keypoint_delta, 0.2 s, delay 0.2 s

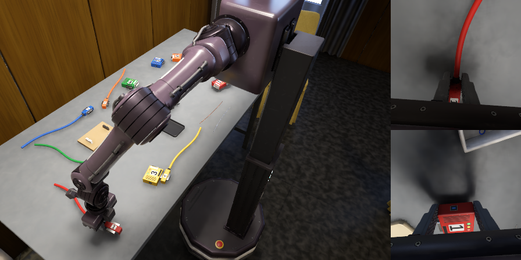R 210 897 1278, -24 94 -24, 71 0 -71, 59. L -256 889 412, -4 100 1, 38 0 93, 18. Base. Camera 930, 4 71 70, 100 -6 0

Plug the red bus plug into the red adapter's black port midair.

R484472485506499484499499505 L516447519473499489491499521 B500500500
